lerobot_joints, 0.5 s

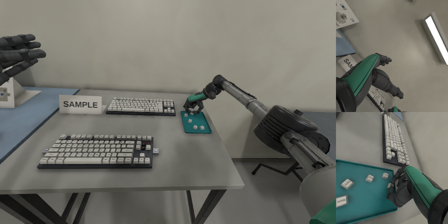R joints 84 46 -65 37 103 -69 -59, 661 -427 831, -2 -1 -100, 74 67 -3, 3, tips 18 33 106, 19 59 108, 7 44 67, -10 40 60, -22 40 54. L joints 39 17 -3 122 47 -47 84, 577 100 1176, 32 -93 17, -94 -34 -6, 96, tips 15 12 123, 21 -106 124, 4 -106 125, -13 -107 122, -28 -104 102. Torso joints 186. Camera 173 -37 1248, 73 -37 -57, -39 -92 8
{"right_j1.pos": 84.5, "right_j2.pos": 46.3, "right_j3.pos": -64.5, "right_j4.pos": 37.4, "right_j5.pos": 102.8, "right_j6.pos": -68.5, "right_j7.pos": -59.4, "right_grip.pos": 3, "right_thumb_x.pos": 17.8, "right_thumb_y.pos": 33.5, "right_thumb_z.pos": 106.1, "right_index_x.pos": 18.7, "right_index_y.pos": 58.7, "right_index_z.pos": 108.5, "right_middle_x.pos": 6.5, "right_middle_y.pos": 43.7, "right_middle_z.pos": 66.9, "right_ring_x.pos": -9.9, "right_ring_y.pos": 40.0, "right_ring_z.pos": 59.5, "right_little_x.pos": -21.5, "right_little_y.pos": 40.2, "right_little_z.pos": 53.9, "left_j1.pos": 38.9, "left_j2.pos": 17.1, "left_j3.pos": -3.5, "left_j4.pos": 122.3, "left_j5.pos": 46.8, "left_j6.pos": -46.7, "left_j7.pos": 84.2, "left_grip.pos": 100, "left_thumb_x.pos": 15.1, "left_thumb_y.pos": 12.0, "left_thumb_z.pos": 123.1, "left_index_x.pos": 21.1, "left_index_y.pos": -105.6, "left_index_z.pos": 124.2, "left_middle_x.pos": 4.0, "left_middle_y.pos": -106.2, "left_middle_z.pos": 125.3, "left_ring_x.pos": -12.6, "left_ring_y.pos": -106.9, "left_ring_z.pos": 121.5, "left_little_x.pos": -28.1, "left_little_y.pos": -104.4, "left_little_z.pos": 102.2, "t1.pos": 185.9}

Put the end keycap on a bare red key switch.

{"right_j1.pos": 85.5, "right_j2.pos": 57.3, "right_j3.pos": -69.7, "right_j4.pos": 61.9, "right_j5.pos": 100.0, "right_j6.pos": -62.5, "right_j7.pos": -37.7, "right_grip.pos": 0, "right_thumb_x.pos": 17.8, "right_thumb_y.pos": 36.6, "right_thumb_z.pos": 104.3, "right_index_x.pos": 18.4, "right_index_y.pos": 55.3, "right_index_z.pos": 105.9, "right_middle_x.pos": 6.5, "right_middle_y.pos": 44.7, "right_middle_z.pos": 64.8, "right_ring_x.pos": -9.9, "right_ring_y.pos": 41.5, "right_ring_z.pos": 57.9, "right_little_x.pos": -21.4, "right_little_y.pos": 40.7, "right_little_z.pos": 52.9, "left_j1.pos": 39.0, "left_j2.pos": 17.1, "left_j3.pos": -3.5, "left_j4.pos": 122.3, "left_j5.pos": 46.8, "left_j6.pos": -46.8, "left_j7.pos": 84.3, "left_grip.pos": 100, "left_thumb_x.pos": 15.1, "left_thumb_y.pos": 12.0, "left_thumb_z.pos": 123.1, "left_index_x.pos": 21.1, "left_index_y.pos": -105.6, "left_index_z.pos": 124.2, "left_middle_x.pos": 4.0, "left_middle_y.pos": -106.2, "left_middle_z.pos": 125.3, "left_ring_x.pos": -12.6, "left_ring_y.pos": -106.9, "left_ring_z.pos": 121.5, "left_little_x.pos": -28.1, "left_little_y.pos": -104.4, "left_little_z.pos": 102.2, "t1.pos": 185.5}
